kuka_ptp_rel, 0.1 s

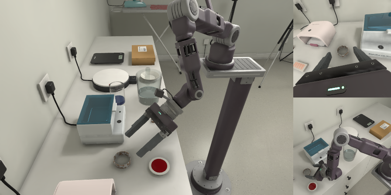R joints -38 63 28 113 40 -64 152, 499 349 69, 75 34 -57, 41 -91 0, 85. Camera 487 798 570, -5 -82 -58, -100 6 0

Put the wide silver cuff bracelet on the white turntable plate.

PTP_REL {A1 0.31, A2 1.70, A3 -0.47, A4 -2.81, A5 -0.73, A6 1.22, A7 -0.81}
